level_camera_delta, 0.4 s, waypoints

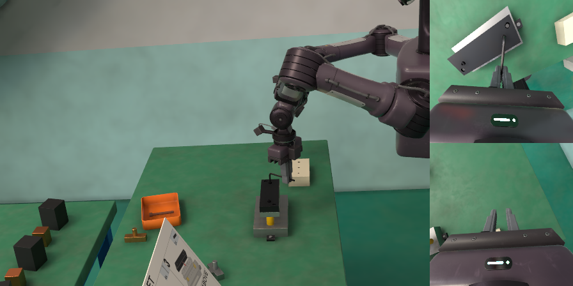R 131 897 2126, -51 83 23, 40 0 92, 21. L 130 923 1771, 1 100 1, 66 -1 75, 4. Base. Camera 1053, -4 41 91, 100 9 0

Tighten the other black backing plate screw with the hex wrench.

R499500500500500500500 L469501480499555502496 B500500500
